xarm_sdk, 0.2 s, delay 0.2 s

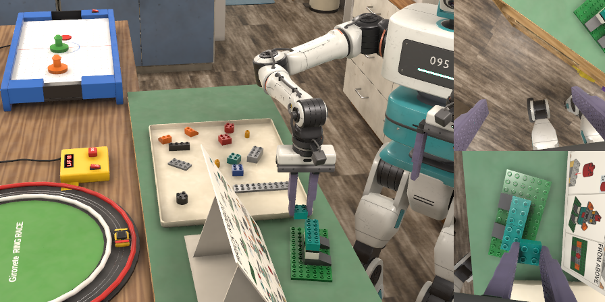R 521 -139 116, 0 -1 -100, 64 -77 0, 30. L 414 151 253, 0 0 -100, 0 -100 0, 128. Base. Camera 1664 483 1042, -69 -51 -51, -60 80 2
right.set_servo_cartesian([521.0, -138.6, 115.9, 179.9, 0.4, 39.9])
right.set_gripper_position(202)
left.set_servo_cartesian([413.8, 151.3, 252.6, -179.9, 0.0, 0.1])
left.set_gripper_position(850)
base.move(0.0, 0.0, 0.0)

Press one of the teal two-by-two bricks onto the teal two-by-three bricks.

right.set_servo_cartesian([549.1, -83.2, 115.3, 179.8, -0.1, 34.2])
right.set_gripper_position(135)
left.set_servo_cartesian([413.8, 151.3, 252.8, -180.0, 0.0, 0.1])
